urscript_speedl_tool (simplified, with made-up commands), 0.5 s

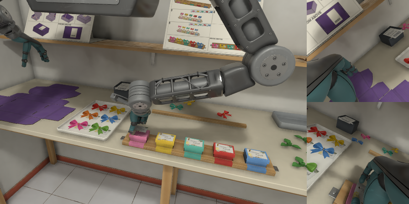R -57 415 650, -20 98 3, 25 2 97, 22, tips 17 21 107, 17 71 108, 6 44 65, -10 42 58. L -545 228 899, 1 100 1, -39 1 -92, 96, tips 15 12 123, 21 -106 124, 4 -106 125, -13 -107 122. Base. Camera 476, 2 41 91, 100 -5 0

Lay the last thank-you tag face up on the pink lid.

right: speedl(in_tool([-0.005, 0.002, 0.026, 0.01, -0.08, -0.03]), a=5)
right: rq_move(237)
right: set_thumb([0.000, 0.000, 0.000])
right: set_index([0.000, 0.000, 0.000])
right: set_middle([0.000, 0.000, 0.000])
right: set_ring([0.000, 0.000, 0.000])
left: speedl(in_tool([0.000, 0.000, 0.000, 0.00, 0.00, 0.00]), a=5)
left: rq_move(0)
left: set_thumb([0.000, 0.000, 0.000])
left: set_index([0.000, 0.000, 0.000])
left: set_middle([0.000, 0.000, 0.000])
left: set_ring([0.000, 0.000, 0.000])
set_base([0.000, 0.000, 0.000])
